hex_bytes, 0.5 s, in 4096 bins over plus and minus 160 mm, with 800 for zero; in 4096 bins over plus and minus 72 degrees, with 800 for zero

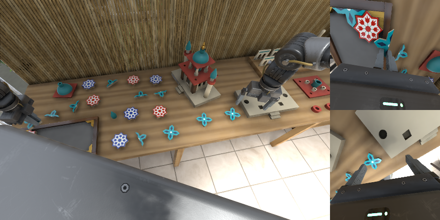R 393 556 385, 0 100 0, 97 0 -25, 110. L -567 578 311, 0 100 0, -4 0 100, 9. Base. Head 17 57. Camera 643, 0 84 54, 100 0 0

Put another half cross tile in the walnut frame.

80080080080080080000077F7778CA8007FA752FFF800800800800800
